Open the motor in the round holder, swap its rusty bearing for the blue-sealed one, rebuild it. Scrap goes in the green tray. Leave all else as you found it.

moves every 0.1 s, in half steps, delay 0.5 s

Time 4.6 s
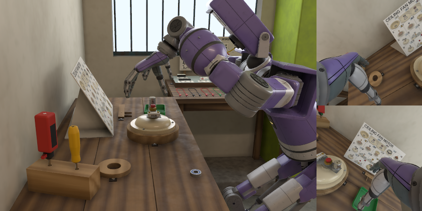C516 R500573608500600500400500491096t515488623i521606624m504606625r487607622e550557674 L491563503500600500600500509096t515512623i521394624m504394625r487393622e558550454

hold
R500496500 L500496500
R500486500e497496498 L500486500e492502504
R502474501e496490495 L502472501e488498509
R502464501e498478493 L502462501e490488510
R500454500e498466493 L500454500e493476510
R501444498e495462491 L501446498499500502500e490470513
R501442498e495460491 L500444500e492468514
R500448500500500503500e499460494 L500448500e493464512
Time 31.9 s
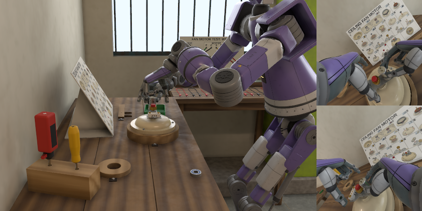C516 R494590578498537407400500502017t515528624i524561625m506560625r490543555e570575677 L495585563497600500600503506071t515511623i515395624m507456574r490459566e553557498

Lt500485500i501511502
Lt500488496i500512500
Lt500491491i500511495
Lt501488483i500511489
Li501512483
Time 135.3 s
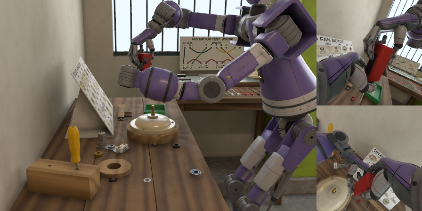C516 R483552583501600498405501467039t513513624i526563626m504570626r490543555e527511665 L484569583553548570567526431024t516481624i515428625m506456569r490460561e545566527

Lt500485497i501515497r500499499
Lt500495499i500505499m500500501r500500501
Lt500501500i500499500
Lt500501500i501498500
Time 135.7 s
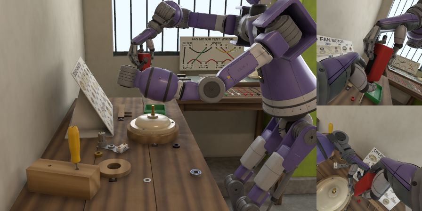C516 R483552583501600498405501467039t514513624i526563626m505570626r490543555e527511665 L484569583553548570567526431024t516481624i515428625m506456566r490459558e545566527

Rt505544487m499478491 Lt500501500m500500501
Lt500502500i500498500
Lt500505500i500494500m500500502r500501501
Lt500510500i500488501m500500504r500501504
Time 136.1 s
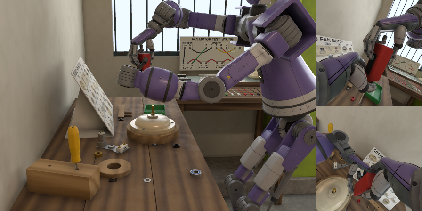C516 R483552583501600498405501467039t513513624i526563626m506570626r490543555e527511665 L484569583553548570567526431027t516483624i515426625m506456566r490458558e545566527

Lt500511500i500487501m500500506r500501505
Lm500500505r500500505
Lm500500504r500500504
hold
hold
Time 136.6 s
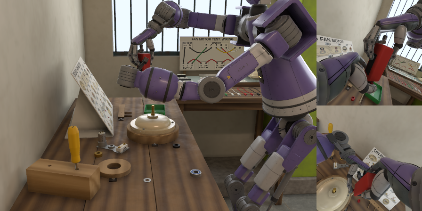C516 R483552583501600498405501467039t515513624i526563626m504570626r490543555e527511665 L484569583553548570567526431032t515486624i515422625m506457567r490459559e545566527

Rt503544487i495478491 L499498502
hold
L499500502
L500502503
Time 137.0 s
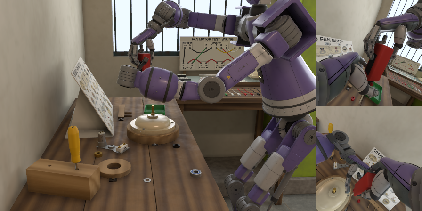C516 R483552583501600498405501467039t515513624i526563626m504570626r490543555e527511665 L484569583553548570567526431047t516496624i515411626m506457574r490460565e545566527

L499500502
L497498500
L488488486
L479480471
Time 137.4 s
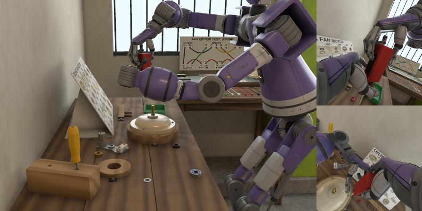C516 R483552583501600498405501467038t514513624i526563626m504569626r490543555e527511665 L483569583553548570567526431047t516496624i515411626m506457574r490460566e545565527

L469470458
L464468455
L468470460
R500502500 L477478462497498500500
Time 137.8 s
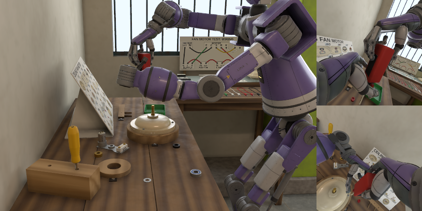C516 R483552583501600498405501467038t514513624i526563626m504569626r490543555e527511665 L482568583553548570567526431047t516496624i515411626m506457574r490460566e544564527

R496518499498502499500 L496496449490494503500
R494536498497504498500 L517512429482486504500
R492544497497506498500i494477490 L530522412475480503500
R492538497 L534522403472480504500
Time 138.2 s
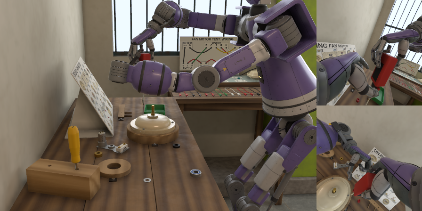C516 R483552583501600498405501467038t514513624i526563626m504569626r490543555e527511665 L476562574553548570567526431047t516496624i515411626m506457574r490460566e538553525

R496522499 L537524397471480505500
R500506500500502500500 L537526400472480504500
L537526400472478504500
R500498500 L537526397471478505500
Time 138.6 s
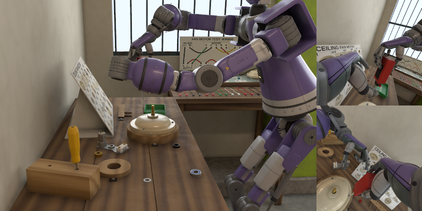C516 R482558583502600497405501470038t514513624i527563626m504569626r490543555e527514665 L477564560546557568573520434047t516496624i515411626m506457574r490460566e543558515

L537526397471478505500
L534524400472480504500
L530522412475482503500
L524518433480486503500
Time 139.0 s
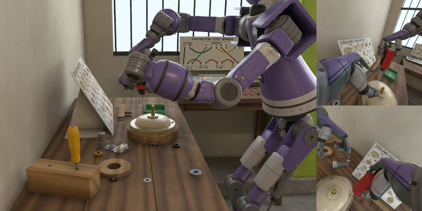C516 R481561583502600496404501471038t514512624i527562626m504569626r490543555e526516664 L485571536532574560583508445047t516496624i515411626m506457574r490460566e555564500

L514510463489492501500
hold
L500500500498500499500
Rt503545486i493477489m502479490 L500500500
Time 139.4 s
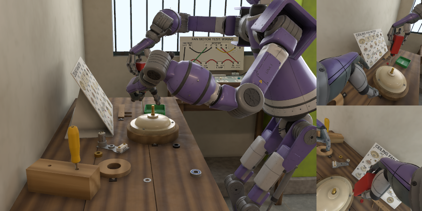C516 R481561583502600496404501471038t514512624i527562626m504569626r490543555e526516664 L492576516522585548590501457047t516496624i515411626m506457574r490460566e568565488

hold
hold
hold
R501504498
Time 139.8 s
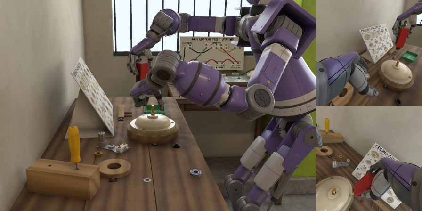C516 R481561583502600496404501471038t514512624i527562626m504569626r490543555e526516664 L493577513521587546591500459047t516496624i515411626m506457574r490460566e571565486

R500512497
R501512498
R500508500m499481492
R500506500
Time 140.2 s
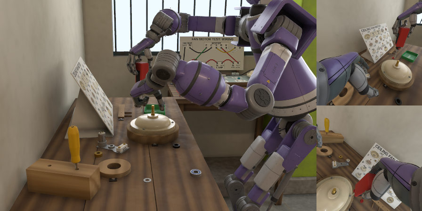C516 R481561583502600496404501471040t513512624i520564625m505570626r490543555e526516664 L493577513521587546591500459047t516496624i515411626m506457574r490460566e571565486

R500506500
hold
R500502500
Rt503545487
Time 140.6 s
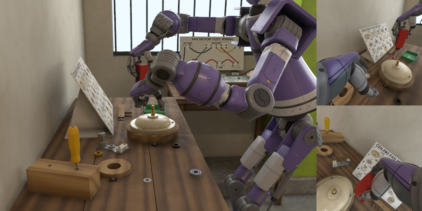C516 R481564582502600496404501471039t513512624i518564625m507569625r490543555e526517664 L493577513521587546591500459047t516496624i515411626m506457574r490460566e571565486

hold
hold
R500500500
R500502500
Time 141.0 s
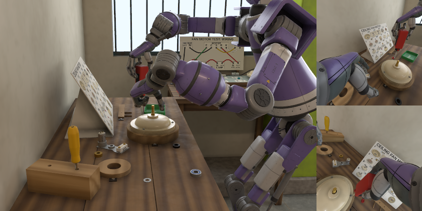C516 R481565582502600496404501471039t513512624i518564625m507569625r490543555e526518664 L493577513521587546591500459047t516496624i515411626m506457574r490460566e571565486

hold
hold
hold
R500492500
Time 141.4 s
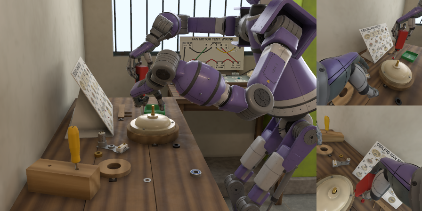C516 R481565582502600496404501471039t512512624i518564625m507569625r490543555e526518664 L493577513521587546591500459047t516496624i515411626m506457574r490460566e571565486

R500486500
R500480500
R503480500
hold
R500494500
hold
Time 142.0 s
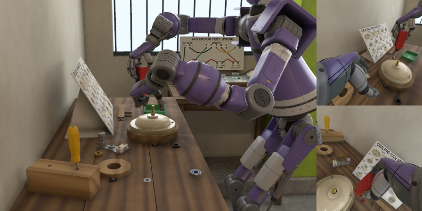C516 R481564582502600496404501471039t512512624i518564625m507568625r490543555e526518664 L493577513521587546591500459047t516496624i515411626m506457574r490460566e571565486

hold
hold
R502494494498500499500
R504490488
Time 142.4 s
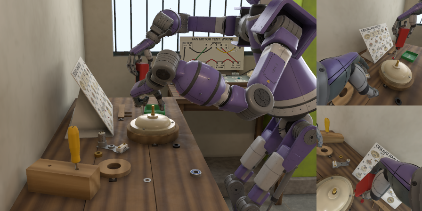C516 R481562582502600496404501471039t512512624i518564625m507568625r490543555e526517664 L493577513521587546591500459047t516496624i515411626m506457574r490460566e571565486

R503490490498500499500
hold
hold
hold
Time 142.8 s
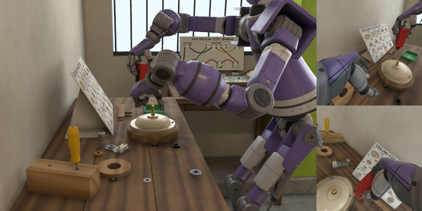C516 R481562582503600496404501471039t512512624i518564625m507568625r490543555e526516664 L493577513521587546591500459047t516496624i515411626m506457574r490460566e571565486

hold
R503508500
R504516498t503545486i502475490m498481492
R503516500
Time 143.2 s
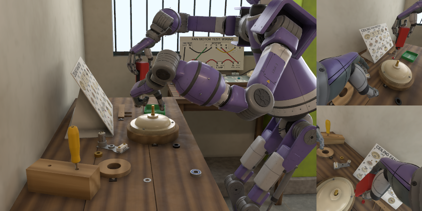C516 R482561581503600495404502471039t512512624i518564625m507568625r490543555e526516663 L493577513521587546591500459047t516496624i515411626m506457574r490460566e571565486

R501508498i499478491m498480492
R500504500t505545486i493490496
R500504500
R500504500t509544487i496484494
R500504500
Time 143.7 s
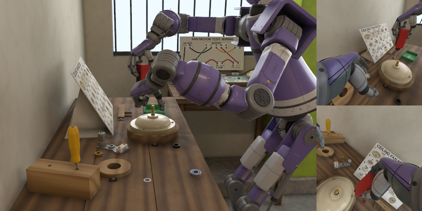C516 R482563580503600495404502471037t510512624i529559625m506569625r490543555e526517663 L493577513521587546591500459047t516496624i515411626m506457574r490460566e571565486

Ri496482493m501478491
hold
hold
Rt507543487
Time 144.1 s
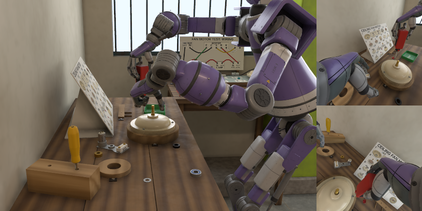C516 R482564580503600495404502471037t510514624i526562625m504570626r490543555e526518663 L493577513521587546591500459047t516496624i515411626m506457574r490460566e571565486

hold
hold
Rt507543487i494481493
hold
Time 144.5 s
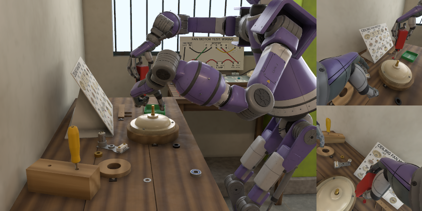C516 R482564580503600495404502471037t511514624i527562625m506570626r490543555e526518663 L493577513521587546591500459047t516496624i515411626m506457574r490460566e571565486

hold
Rt506543487i495479492
hold
hold
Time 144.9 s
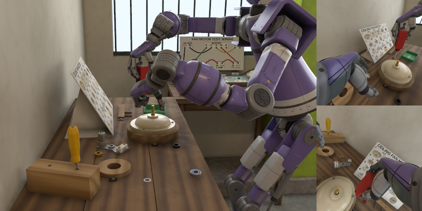C516 R482564580503600495404502471037t513513624i526562626m506569626r490543555e526518663 L493577513521587546591500459047t516496624i515411626m506457574r490460566e571565486

R502500501
R502494501
R500488500
R500482500
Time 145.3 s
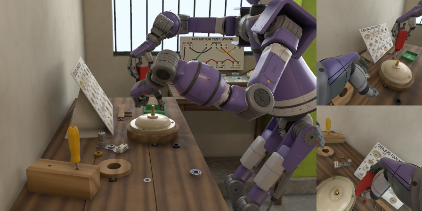C516 R482564580503600495404501471037t515513624i527563626m505569625r490543555e526518663 L493577513521587546591500459047t516496624i515411626m506457574r490460566e571565486

R500486500
hold
hold
hold
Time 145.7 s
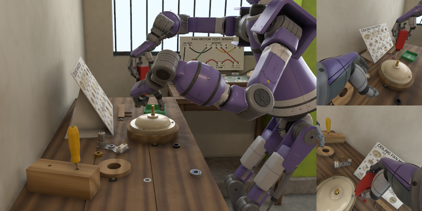C516 R482563580503600495404502471037t515513624i527563626m506569626r490543555e526518663 L493577513521587546591500459047t516496624i515411626m506457574r490460566e571565486

Ri494478491
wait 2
R497502498
R496506495
R496508495
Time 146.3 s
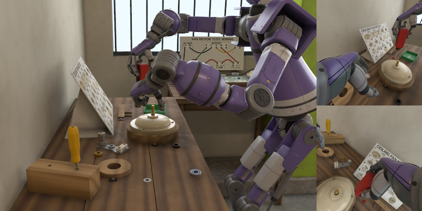C516 R482562580503600495404502471037t515513624i527562626m506569626r490543555e526517663 L493577513521587546591500459047t516496624i515411626m506457574r490460566e571565486

R498506499
R500504500t506544486
R502504501
R500502500i491478490
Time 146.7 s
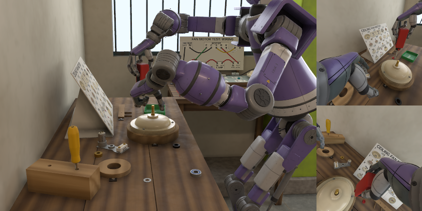C516 R482562580503600495404502471037t515513624i529562626m506569626r490543555e525517662 L493577513521587546591500459047t516496624i515411626m506457574r490460566e571565486

R500502500
hold
Ri499475489m500484493
hold
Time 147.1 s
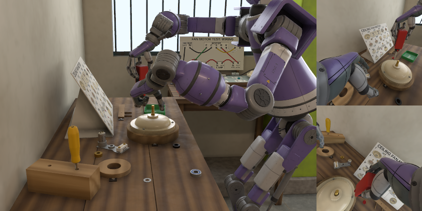C516 R481564580503600495404502471037t515513624i529562626m506569626r490543555e525518662 L493577513521587546591500459047t516496624i515411626m506457574r490460566e571565486

Rt501544486
R500498500i490480491
hold
hold
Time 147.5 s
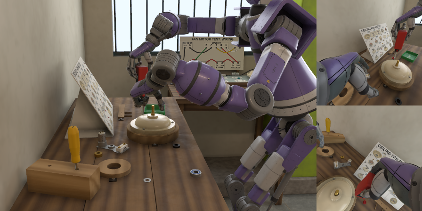C516 R481565579503600495404501471036t518513624i522563626m505566625r490543555e525518662 L493577513521587546591500459047t516496624i515411626m506457574r490460566e571565486

Rt506545486i495478490
R500502500
R500508500
R502512501
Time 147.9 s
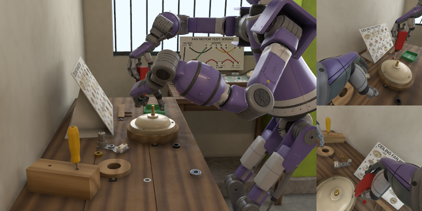C516 R481565580503600495404502471036t514512624i527561625m507567625r490543555e525518662 L493577513521587546591500459047t516496624i515411626m506457574r490460566e571565486

R500518503501500498500
R500522503
Rt502544486i499476490
hold
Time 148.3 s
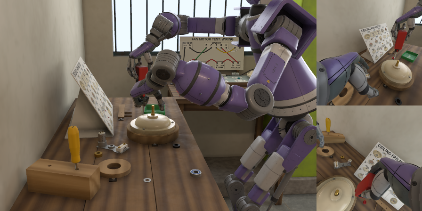C516 R481565579503600495404501471036t515513624i522563625m506566625r490543555e525518662 L493577513521587546591500459047t516496624i515411626m506457574r490460566e571565486

hold
hold
hold
hold
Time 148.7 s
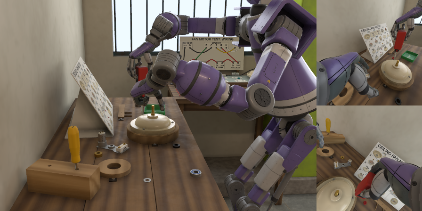C516 R481565579503600494404501471036t517513624i521563625m506566624r490543555e525519662 L493577513521587546591500459047t516496624i515411626m506457574r490460566e571565486

hold
Rt503544486i493480492m499482492
R500520503
hold
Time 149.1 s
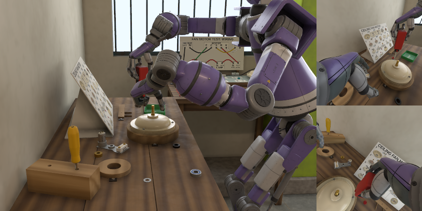C516 R481565579503600495404502471036t516513624i528562625m507566624r490543555e525519662 L493577513521587546591500459047t516496624i515411626m506457574r490460566e571565486

hold
R502520501
hold
R500520503
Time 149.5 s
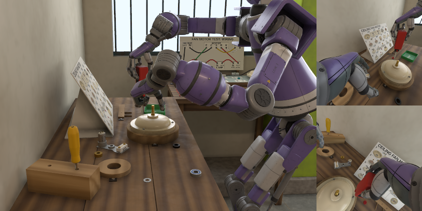C516 R481565579503600495404502471036t516513624i527562625m508566624r490543555e525519662 L493577513521587546591500459047t516496624i515411626m506457574r490460566e571565486

hold
R500520503
hold
R500520503
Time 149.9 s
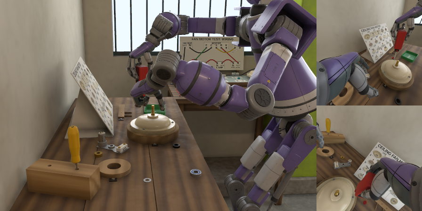C516 R481565579503600495404502471036t516513624i527562625m508566624r490543555e525519662 L493577513521587546591500459047t516496624i515411626m506457574r490460566e571565486

hold
R502518504
hold
hold
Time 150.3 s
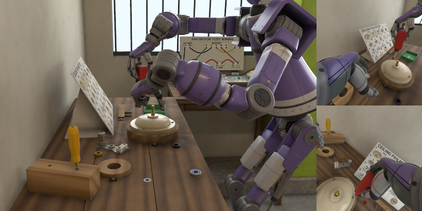C516 R481564579503600495404502471036t516513624i527562625m508566624r490543555e525518662 L493577513521587546591500459047t516496624i515411626m506457574r490460566e571565486

hold
hold
hold
hold
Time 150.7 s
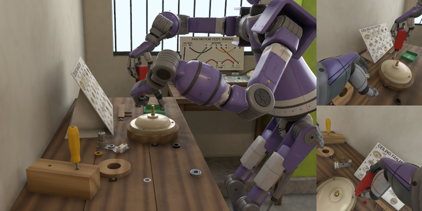C516 R481564579503600495404502471036t516513624i527562625m508566624r490543555e525518662 L493577513521587546591500459047t516496624i515411626m506457574r490460566e571565486

hold
R500518503
R500512503
R500506503
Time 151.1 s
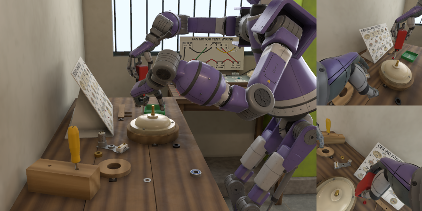C516 R481564579503600495404501471036t516513624i527562625m508566624r490543555e525518662 L493577513521587546591500459047t516496624i515411626m506457574r490460566e571565486

R502502501
R500496500
R500494500
R500490500
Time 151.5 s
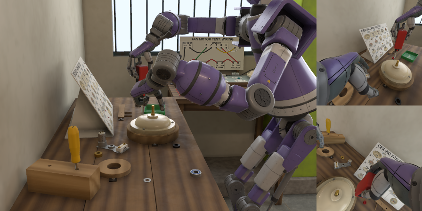C516 R481564579503600495404502471036t516513624i527562625m508566624r490543555e525518662 L493577513521587546591500459047t516496624i515411626m506457574r490460566e571565486

R500488500
R500480500
R501458496
R504432485500498500500
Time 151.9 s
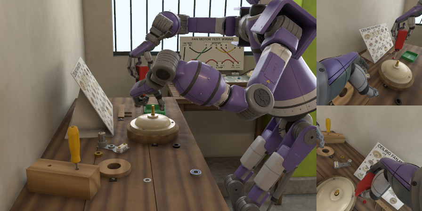C516 R481564580504600495404502471036t515513624i527562625m508567625r490543555e525518662 L493577513521587546591500459047t516496624i515411626m506457574r490460566e571565486

R506424456500492500500
R508432428500488500500
R510458402497486500500
R512490393497484500500
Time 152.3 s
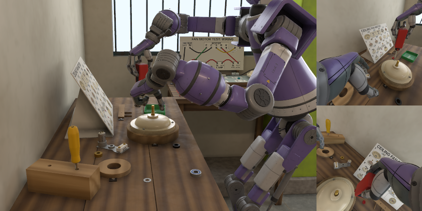C516 R481561580504600495404502471036t515513624i527562625m508567625r490543555e525516662 L493577513521587546591500459047t516496624i515411626m506457574r490460566e571565486

R513530399499486502500
R509556416499488502500
R508570441499490502500
R504564462t505544486
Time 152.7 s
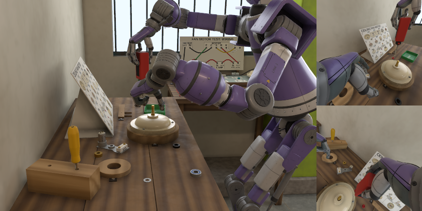C516 R482546569504600495406502466036t515513624i527562625m508567625r490543555e522509651 L493577513521587545591500459047t516496624i515411626m506457574r490460566e571565486

R502542484499498502500
R501516496
hold
hold
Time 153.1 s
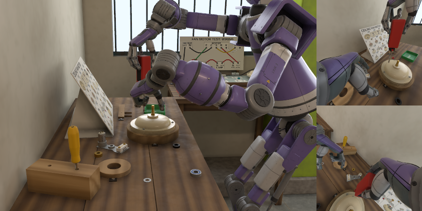C516 R485553549504600494410501456036t515513624i527562625m508567625r490543555e520513636 L493577513521587545591500459047t516496624i515411626m506457574r490460566e571565486

R500498500
hold
hold
R501506498
